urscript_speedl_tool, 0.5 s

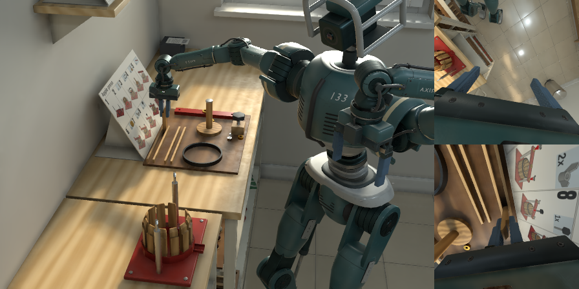R -193 1068 1977, -3 100 -1, -99 -2 15, 13. L 310 679 1023, 0 100 0, 59 0 -81, 110. Base. Camera 1158, 1 52 85, 100 -1 0

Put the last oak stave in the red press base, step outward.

speedl(in_tool([0.043, -0.015, -0.081, 0.00, -0.01, 0.14]), a=5) # right
rq_move(255) # right
speedl(in_tool([0.000, 0.000, 0.000, 0.00, 0.00, 0.00]), a=5) # left
rq_move(0) # left
set_base([0.000, 0.000, 0.000])
